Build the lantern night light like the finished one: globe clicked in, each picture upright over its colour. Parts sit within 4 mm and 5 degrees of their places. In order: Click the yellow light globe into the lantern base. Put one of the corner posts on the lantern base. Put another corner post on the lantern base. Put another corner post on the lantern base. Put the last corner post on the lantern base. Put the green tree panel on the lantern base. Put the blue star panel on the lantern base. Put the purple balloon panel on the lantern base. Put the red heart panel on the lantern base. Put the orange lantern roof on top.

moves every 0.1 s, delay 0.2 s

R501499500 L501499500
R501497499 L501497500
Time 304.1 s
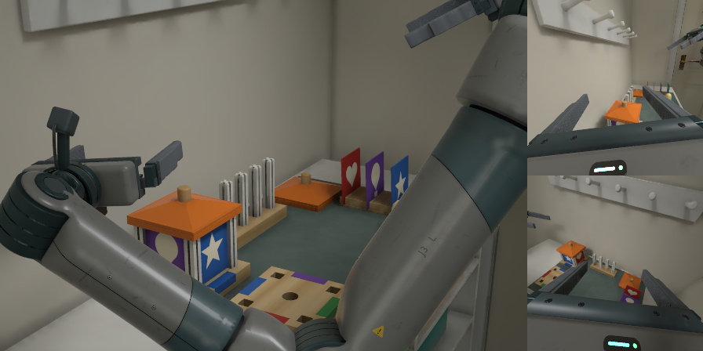C519 R566547568415550518521500598128e673573588 L455572480517507598598492484128e517608402

R502492499e500494500 L501492500e499493501
R502485499e501487499 L502484499e500485501
R502477500e501479499 L502476499e500477501
R502472500e500473501 L502471499e499474500
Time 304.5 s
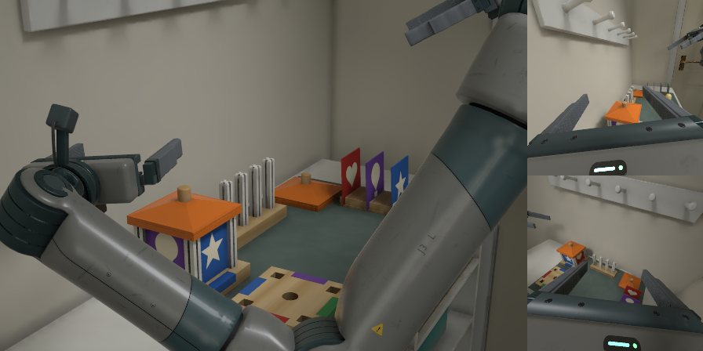C519 R566545568415550518521500598128e672572589 L454570480517507598598491484128e517608402

R502469500e498472502 L501469500e497473500
R501470500e498472502 L501469500e497474500
R501474499e499476500 L501473500e499475501
R501474499e500476500 L502474500e499475501
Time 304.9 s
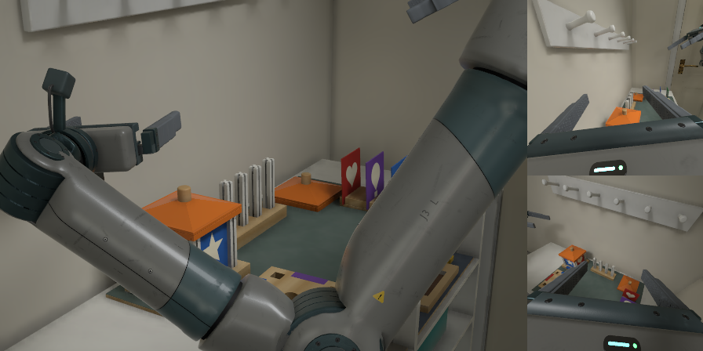C519 R566535568415550518521500598128e672563589 L454560480517507598598491484128e516599402

R502475499e501476499 L502474500e500475501
R502474500e501476499 L502474499e500475501
R502475500e501476499 L502474499e500475501
R501475500e501476499 L501475500e499475501
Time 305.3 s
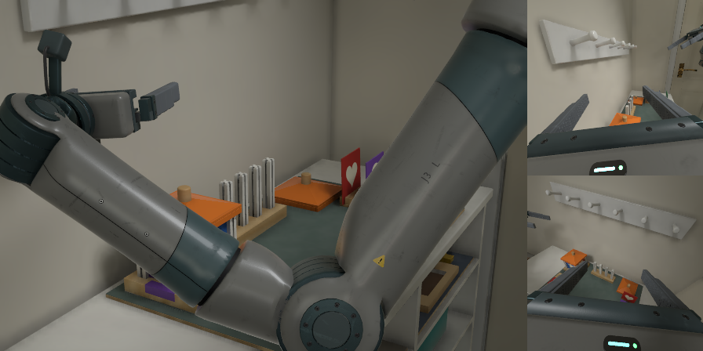C519 R566526568415550518521500598128e672553589 L455550480517507598598492484128e516589402

R501475500e501476499 L501474500e499475501
R502475500e501476499 L501474500e499475501
R502477499e502478498 L502477499e501476501
R502483499e504483497 L502482499e502479502
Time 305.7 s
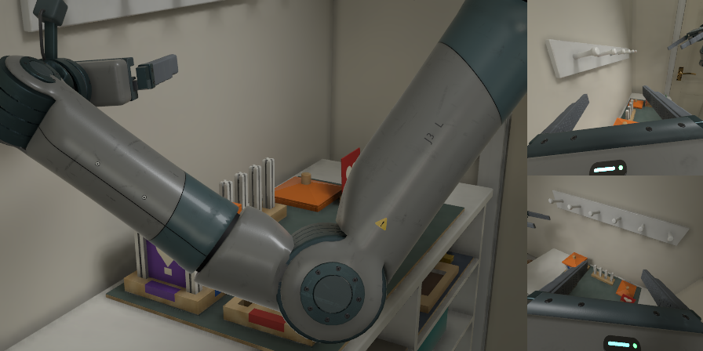C519 R566516568415550518521500598128e672542589 L454540480517507598598491484128e516578402

R502490499 Le502488502
hold
hold
hold
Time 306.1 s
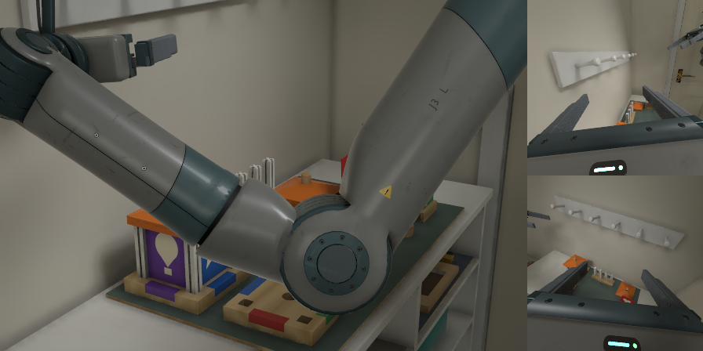C519 R566512568415550518521500598128e673537588 L455536480517507598598492484128e517573402

hold
hold
R499491497 L508498504
R496483495 L515499509499501500500
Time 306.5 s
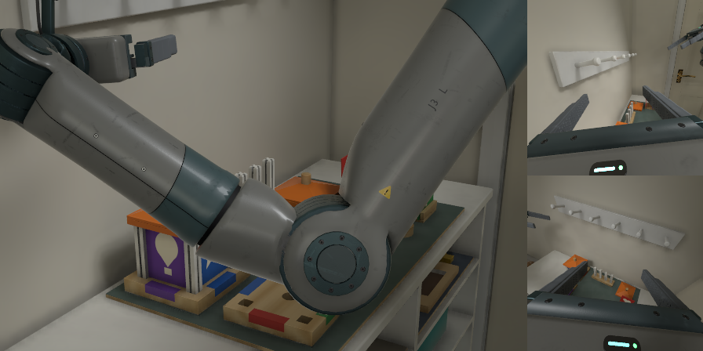C519 R566512568415550518521500598128e673537589 L454536480517507598598492484128e517573402

R491471493 L528503516497503501500
R488463491 L539507522494507502500
R487458489 L546511524491511503500
R488459488 L547513524488514504496e495497502
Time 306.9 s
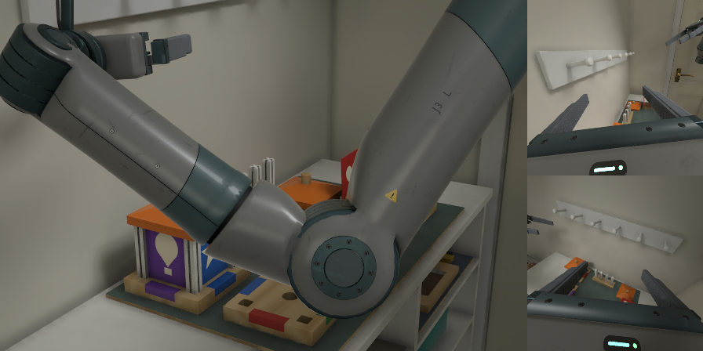C519 R563503566415550518521500598128e663530592 L463538485520511597598492481128e520575402

R490466490 L545514521486516504500e488493503
R493475493 L543514520486517505491
R497486496 L541514518486517506500e480486499
L540514518487516507494e476481491
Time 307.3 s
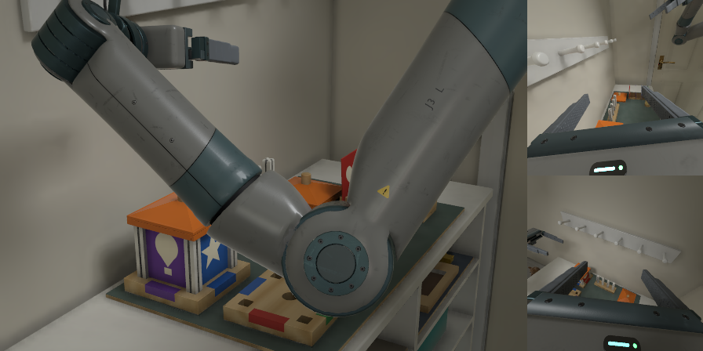C519 R558491562415550518521500598128e653520594 L477542493534525591594492467118e519574403

L539514517487516508500e475480494
L539515517487517509493e476481503
L538515517488517509500e473478505
R502499500 L538516516488517509493e473478508
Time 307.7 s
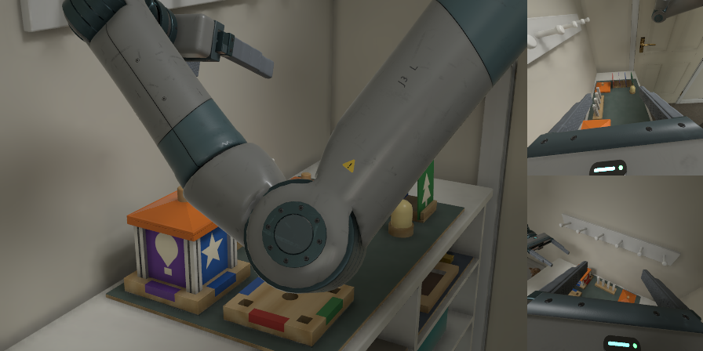C519 R558489562415550518521500598128e650517595 L491548500549543576586493449105e511568401

L537516516489516510500
L536515516490516511494e478483522
L535515517490516511500e477482525
L535516516491516512493e476478526
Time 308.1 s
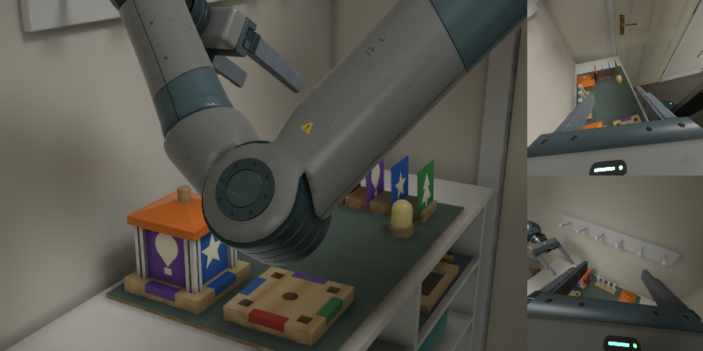C519 R558489562415550518521500598128e650517595 L505555506557560557574494433092e502561404

L535516516491516512500e478479530
L534516516492516513494e480479534
L533516517493516513500e483482540
L533517517493516513493e486483543
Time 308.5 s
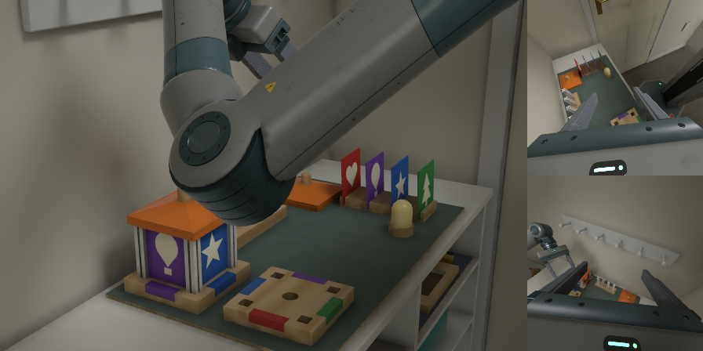C519 R558489562415550518521500598128e650517595 L519562513556576534557495418079e492552416

L532517517494516513500e490485546
L532517517494516514494e491482547
L531517518495516514500e492479548
L530517518496516515500e496481550
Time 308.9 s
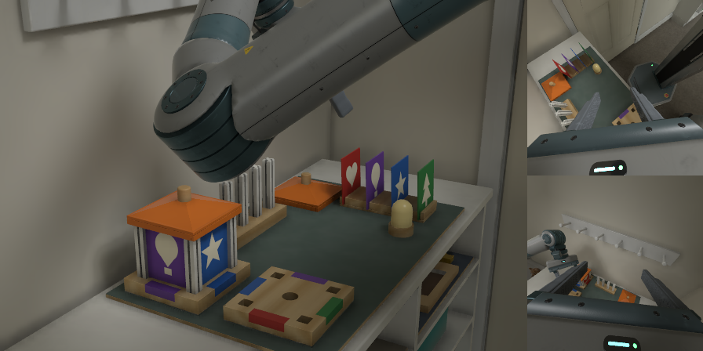C519 R558489562415550518521500598128e650517595 L529568519549585518542496409066e488547428

L530518518497516515500e500482551
L529518518498516515500e505485552
L528518519498516515500e506482552
L528519519499516515500e511486552
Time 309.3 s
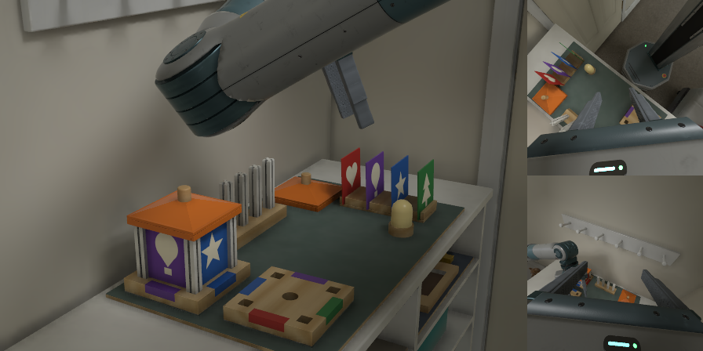C519 R558489562415550518521500598128e650517595 L540575526534594505523497403066e486540446

L528519520500516515500e515488551
R501499499 L527519520500517515500e517486550
L526519521501517515500e521488549
L525520521502516515500e526494545
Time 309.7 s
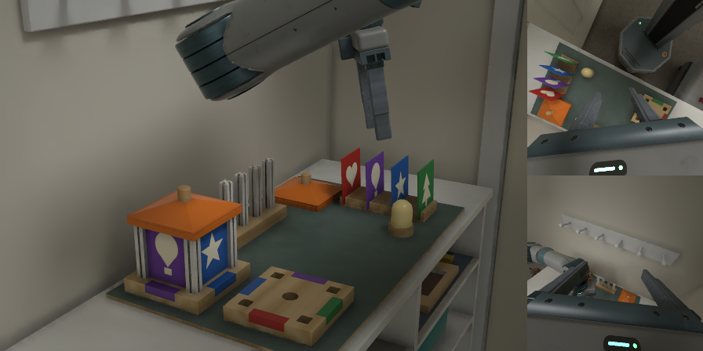C519 R558489562415550518521500598128e650517595 L550582533515599498503498400066e490535465

L525521522503516514500e530500541
L525522522504516514500e532502538
L524523522505516514500
L523524522505516515500
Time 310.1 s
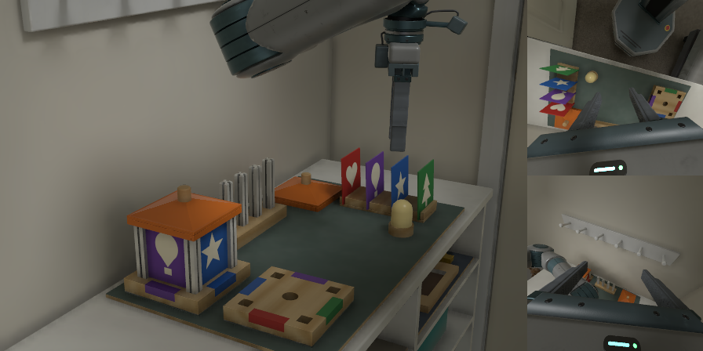C519 R558489562415550518521500598128e650517595 L559590541496600499483498402066e499532482

L521525523506516514500
L520528524506516514500
L518535525507516512500
L516540526507514511500e531511517
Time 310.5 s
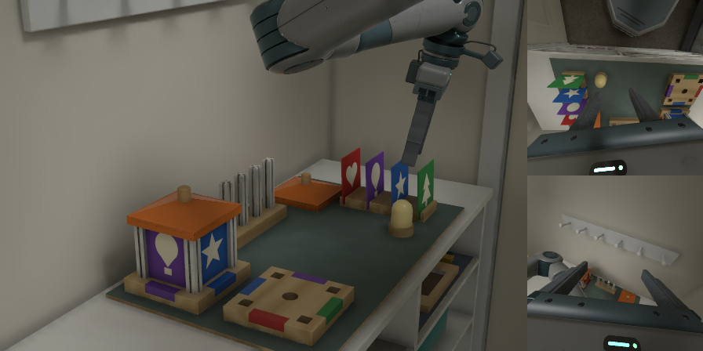C519 R558489562415550518521500598128e650517595 L567600550479597507463499407066e511534494

L509541521505510508500e523511510
L502536515503506504500
L497525508
L497514503
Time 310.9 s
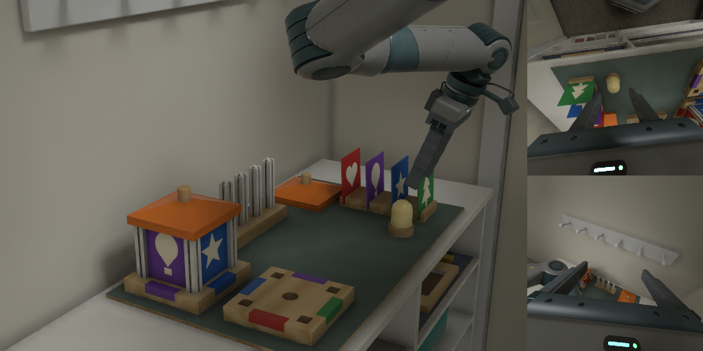C519 R558489562415550518521500598128e650517595 L572614559468593518449499414066e523537501

L498506500501500500500
hold
hold
hold
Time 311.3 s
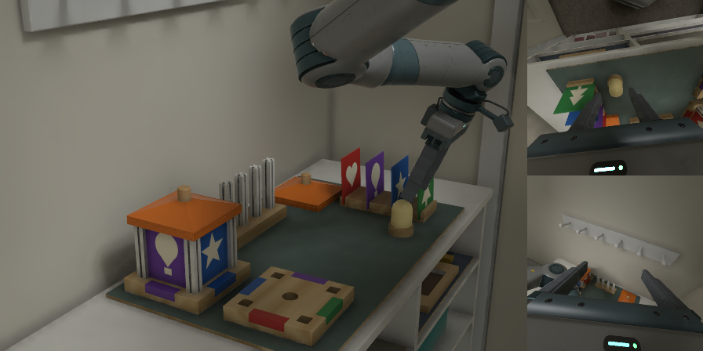C519 R558489562415550518521500598128e650517595 L571620561468593519448499415066e525540500

L500499499
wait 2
R499499497 L500498498
R499498496
L499498498
L499498498
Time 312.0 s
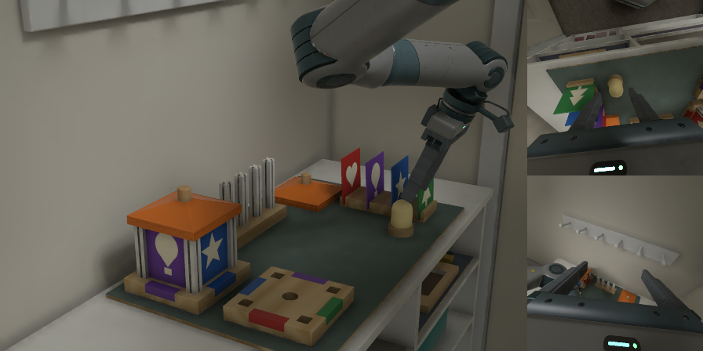C519 R558489562415550518521500598128e650517595 L571620561468593519448499415066e525540500

hold
hold
hold
L497507500
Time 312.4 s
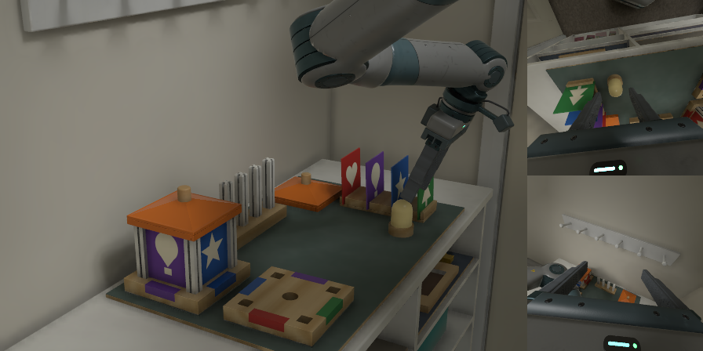C519 R558489562415550518521500598128e649517595 L571619561468593519448499415066e524540500

L494516502
R500499498 L491525503501500500500
L489530505e503510494
L489528505e503508496
L491523504
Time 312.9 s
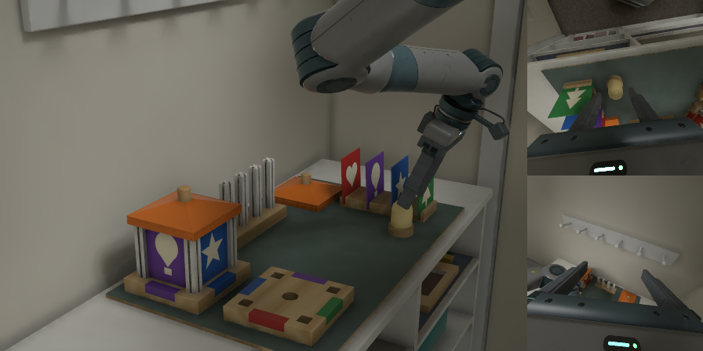C519 R558489562415550518521500598128e649517595 L569626562468593519448500415066e525543498

L495514501
L498506500
hold
hold
